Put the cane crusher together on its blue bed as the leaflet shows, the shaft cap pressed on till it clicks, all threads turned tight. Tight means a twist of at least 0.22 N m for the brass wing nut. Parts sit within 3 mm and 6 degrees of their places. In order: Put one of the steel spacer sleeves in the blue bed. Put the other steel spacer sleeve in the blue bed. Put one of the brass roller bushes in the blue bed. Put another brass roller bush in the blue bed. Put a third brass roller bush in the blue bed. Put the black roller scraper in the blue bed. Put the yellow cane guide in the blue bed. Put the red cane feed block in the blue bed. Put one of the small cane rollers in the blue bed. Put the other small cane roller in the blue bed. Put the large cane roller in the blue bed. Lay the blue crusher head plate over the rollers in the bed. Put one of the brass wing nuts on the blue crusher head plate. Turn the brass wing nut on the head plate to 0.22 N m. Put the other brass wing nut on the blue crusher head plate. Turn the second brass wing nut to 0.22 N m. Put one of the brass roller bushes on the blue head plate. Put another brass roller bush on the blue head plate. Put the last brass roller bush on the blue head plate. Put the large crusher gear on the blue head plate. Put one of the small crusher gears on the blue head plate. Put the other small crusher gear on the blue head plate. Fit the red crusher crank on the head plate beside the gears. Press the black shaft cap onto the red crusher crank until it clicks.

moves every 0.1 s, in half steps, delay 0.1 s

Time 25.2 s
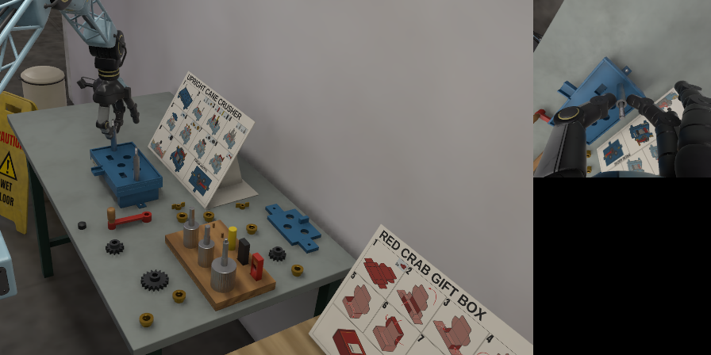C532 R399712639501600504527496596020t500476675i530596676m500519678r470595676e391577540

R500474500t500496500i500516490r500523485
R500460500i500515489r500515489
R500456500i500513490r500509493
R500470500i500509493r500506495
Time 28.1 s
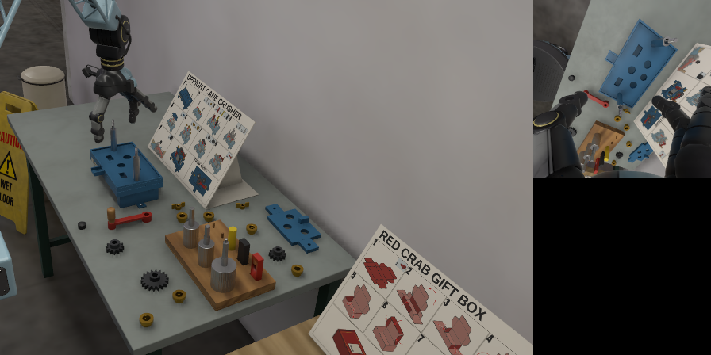C532 R411691603502600503550496587109t500429676i530624657m500561678r470624657e394545518

R534510393497522501500t500508499m500488500
R534512393497522501500t500509500m500489497
R536516394497520501500t500509500m500488492
R536518394497520501500t500510500m500489487
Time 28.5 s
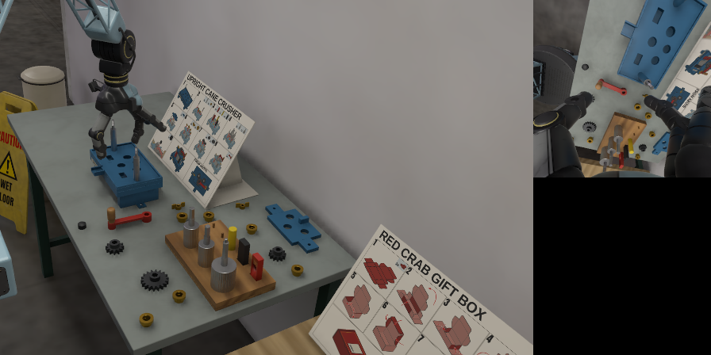C532 R418693582502600503563497578086t500438676i530624657m500547676r470624657e396537509

R536520394497520501500t500510500m500489485
R535522396499522502500t500510500m500496492
R534522398500522500500t500510496m500496495
R535524396498522499500t500511490m500497498
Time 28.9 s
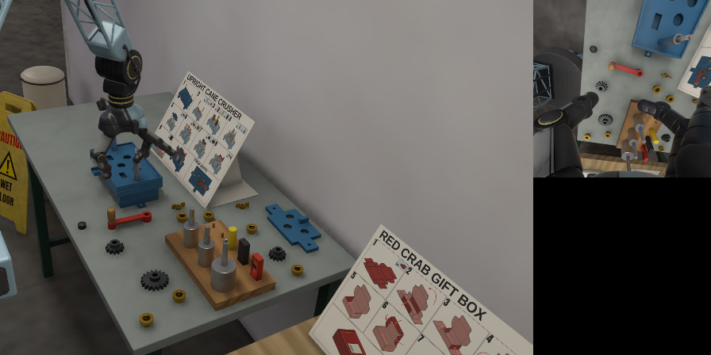C532 R426698560501600502574498567063t500449676i530624657m500535662r470624657e399532501

R533526395497520501500t500511485
R534530398499520502500t500511485
R534530398499520502500t500508493m500497499
R534532398498520499500t500504503i500497503m500489496r500497503
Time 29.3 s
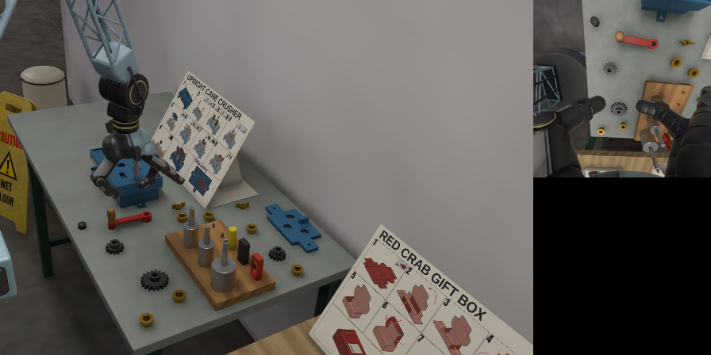C532 R433703539501600502583498556046t500463660i530624657m500532660r470624657e405529496

R534534398498520499500t500496503i500500499m500499500r500500499
R534536398499520502500t500499498i500501499m500502501r500501499
R534538398499522502500t500501495i500502498r500502498
R533540399500520500500t500503498i500499501m500496498r500499501
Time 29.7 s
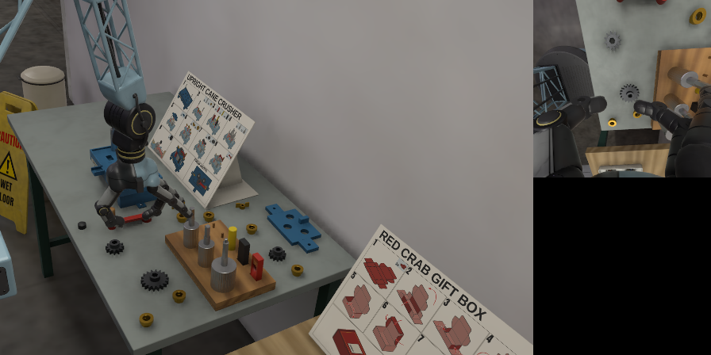C532 R440711518501600501590499543042t500464660i530624657m500529660r470624657e415530491

R532544401498520499500t500506499i500493506m500487495r500493506
R533546404497520501500t500501500i500501500m500502501r500501500
R532550406499520502500t500500499i500502498m500506502r500502498
R529554406500518500500m500509503
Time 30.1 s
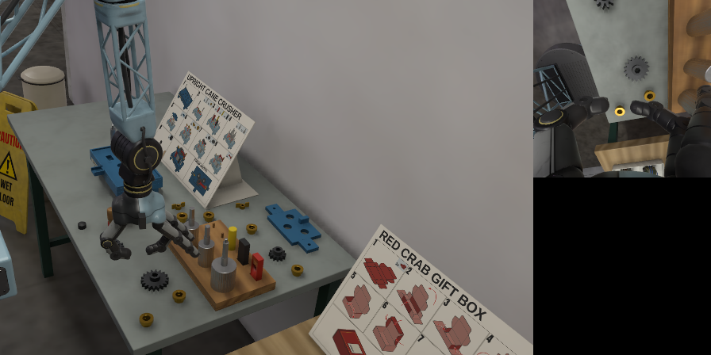C532 R447720498500600500595500530034t500468658i530622659m500525658r470622659e430535487

R530560409500518500500
R526564420500516500500
R520566435500512500500
R514558455500508500500
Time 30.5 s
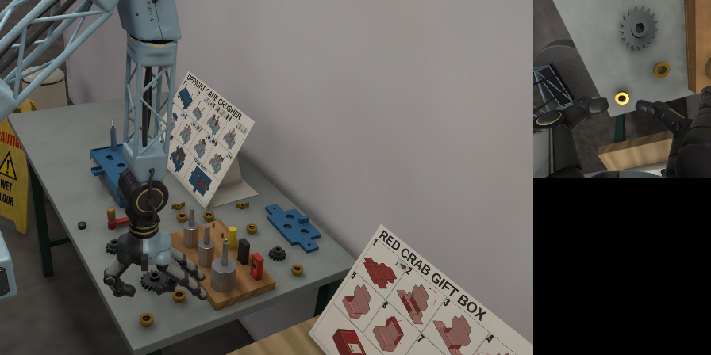C532 R452732481500600500598500518041t500467657i530625657m500531660r470625657e450545479

R507546474498506499500
R503530490
R501514498
hold
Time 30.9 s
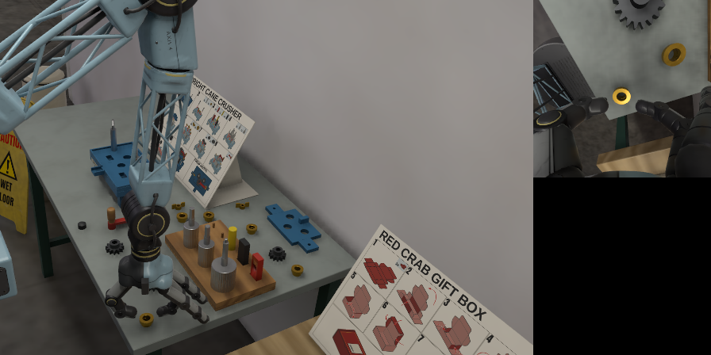C532 R454741476500600500599500515042t500467657i530625657m500531660r470625657e460556478

hold
hold
R500514504t500503500m500497500
R499526506502500501500t500504500i500499501m500497499r500499501
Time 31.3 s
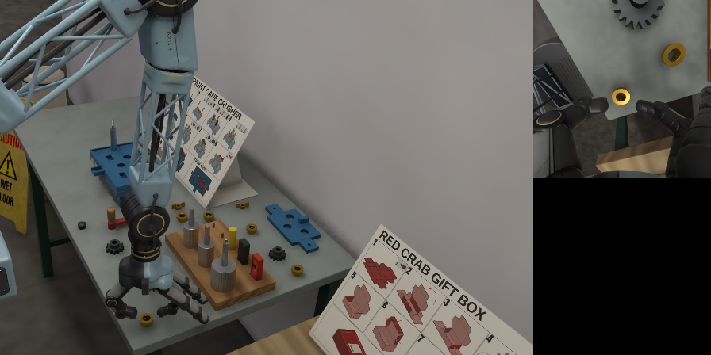C532 R454741476500600500599500515041t500467657i530625657m500531660r470625657e460556479

R497522505t500503500i500501500m500499500r500500501
Rt500501500m500499500
Rt500503499i500496503m500494498r500496504
R500500500t500500501i500499500m500499501r500499500
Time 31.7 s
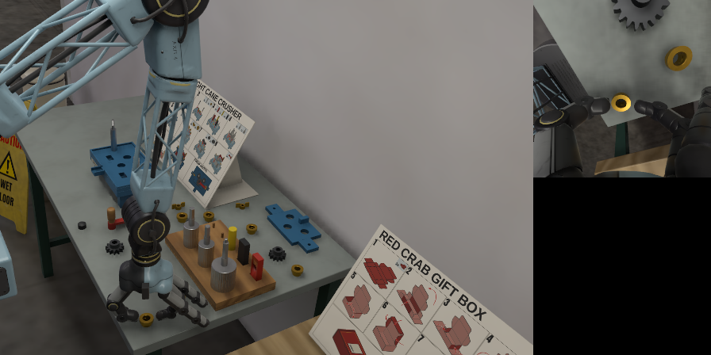C532 R453744477500600500599500515036t500470657i530625656m500529660r470624658e463560479

Rt500501500i500499501m500497500r500501499
Rt500499501i500503498m500502502r500504497
Rt500502500m500497500r500504496
R501500498498500499500t500506500m500494500r500503497
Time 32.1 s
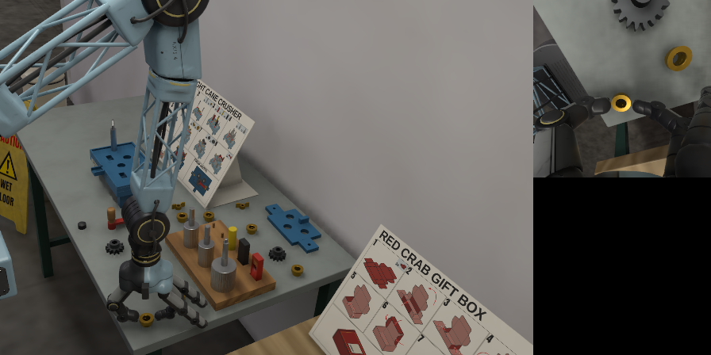C532 R454745477500600501599500515033t500470658i530625657m500527660r470623659e463560479

Rt500509500m500495500
Rt500506500m500495500
Rt500498500m500499500
Rt500500498i500498502m500494497r500497502
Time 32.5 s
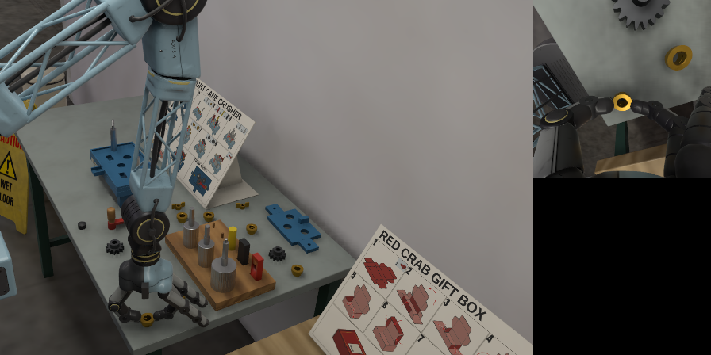C532 R454744477500600500599500515025t500475659i530625657m500523660r470625657e462560480

Ri500496503r500494505
Rt500502498i500495504m500495498r500493506
Rt500503499i500496503m500496499
R500500500i500493505r500494504
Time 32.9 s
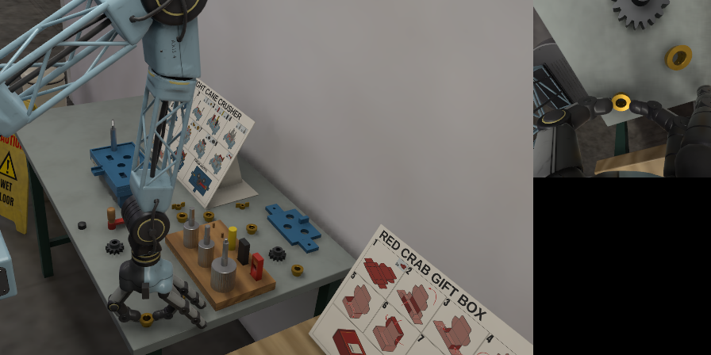C532 R454745477500600500599500515024t500474657i530620661m500521659r470619662e462560480

Rt500504499i500492506m500495499r500494504
Ri500493505m500494498r500494504
Rt500505498i500493505m500493498r500495504
R500494500t500506498i500494504m500492497r500495504
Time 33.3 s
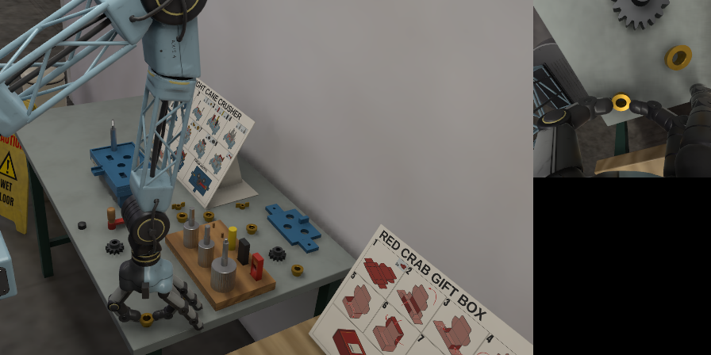C532 R454744477500600500599500515024t500474658i530613666m500521659r470612666e462560480

R499480502i500494504m500491497r500494504
R496460516500498500500t500507497i500494503m500490496r500494503
R490440538i500494503m500489495r500495503
R488428559500496500500t500508496i500495503m500488494r500495503
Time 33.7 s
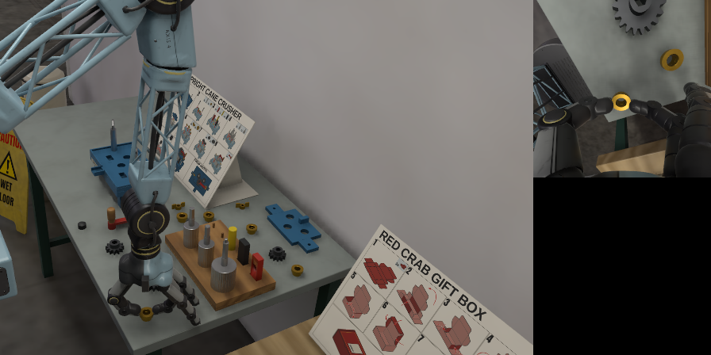C532 R453739479500600500599500515024t500474658i530605671m500521660r470605671e459555480

R484426574499494502500t500509496i500496503m500487494r500495503
R482430582499494502500i500495503m500486494r500495503
R481434588500494500500i500495503m500486493r500495502
R480438590500494500500
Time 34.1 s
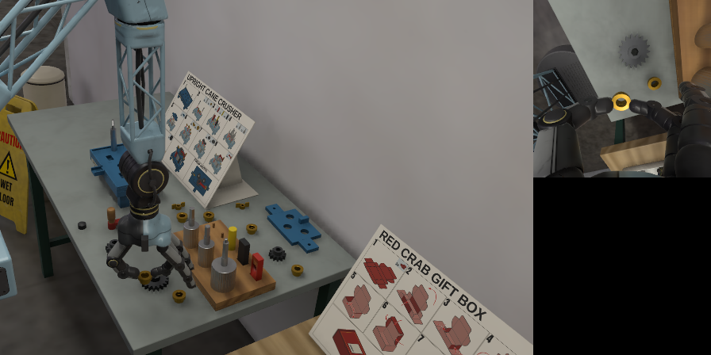C532 R450724494500600500598500519023t500474658i530600674m500521660r470600674e441541485

R477440590500494500500i500496501r500496501
R479442591500494500500
R478444593500494500500
R480448594500494500500
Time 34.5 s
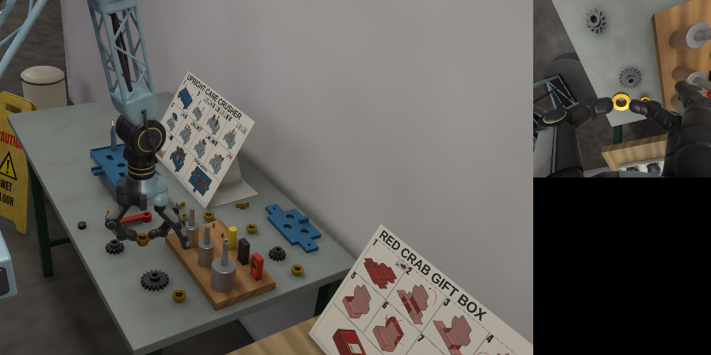C532 R445712512500600500597500523023t500474658i530595676m500521660r470595675e422532490

R479450596500492500500
R478452598500492500500
R478454598502494501500
R478456598502494501500
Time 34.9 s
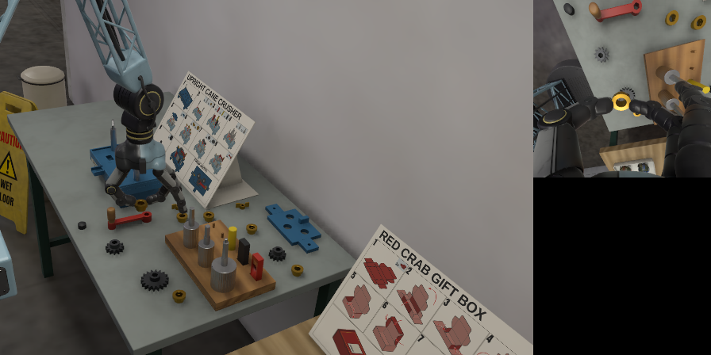C532 R441702532500600500596500528023t500474658i530595676m500521660r470595675e408529493

R479458600500494500500i500499501r500499501
R478462602500492500500
R478466602500492500500
R479468600500494500500
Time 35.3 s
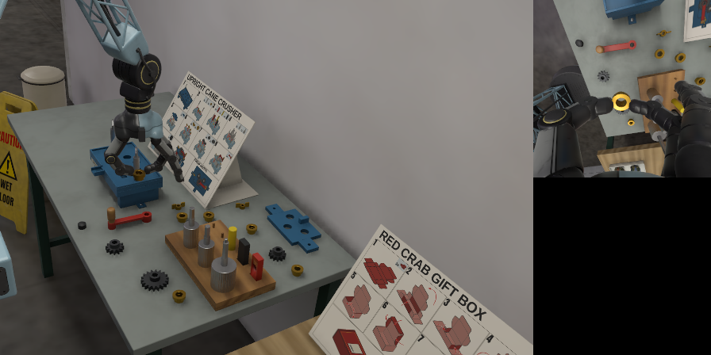C532 R436693553500600500595500532023t500474658i530595676m500521660r470595676e400529497

R475472603502494501500
R474476605502492501500
R476484606500492500500
R477490608500492500500
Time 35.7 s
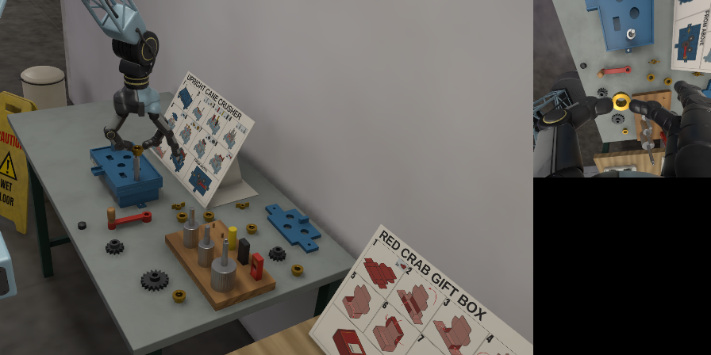C532 R431688574500600499593500537023t500474658i530594676m500521660r470594676e395532504

R475500607502492501500
R477512604502494501500
R479528600503494499500
R478548593503494499500
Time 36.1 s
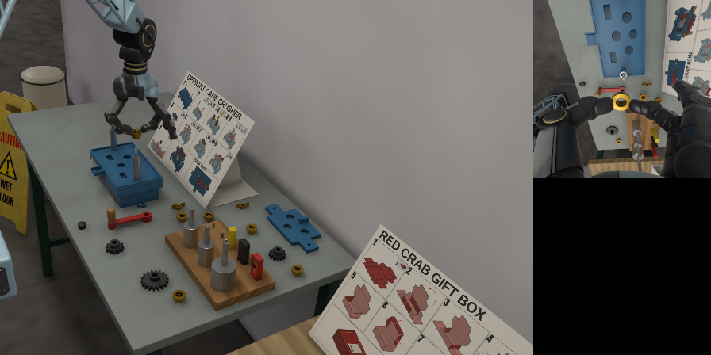C532 R426689596500600499591501541023t500474658i530594676m500521660r470594676e393541514

R481568581503494499500
R488584559
R492598539502498501500
R496600520502498501500
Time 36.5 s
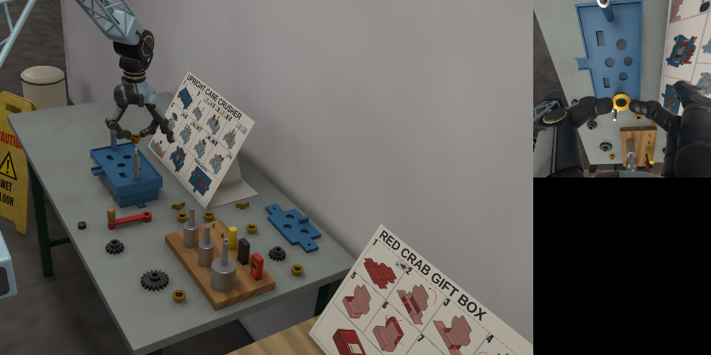C532 R422703611500600499590501544023t500474658i530594676m500521660r470594676e393556527

R499594506
R500574500
R501554498
R501532498
